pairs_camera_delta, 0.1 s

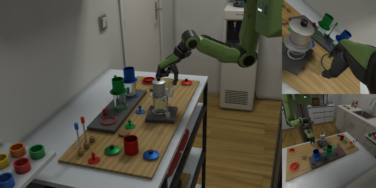R 119 -54 1488, 7 90 42, -97 -3 22, 34, tips 15 12 125, 15 80 125, 6 44 68, -10 40 60. Base. Camera 709, -6 -90 -42

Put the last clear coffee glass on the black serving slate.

position x=-51 y=-14 z=-26 rotation rx=-0.2 ry=-2.5 rz=-1.2 grip=-15 thumb thumb_x=+0 thumb_y=+8 thumb_z=-1 index index_x=+1 index_y=-8 index_z=-1 middle middle_x=+0 middle_y=+0 middle_z=-3 ring ring_x=+0 ring_y=+0 ring_z=-2 | base forward=+0 left=+0 turn_left=+0.0
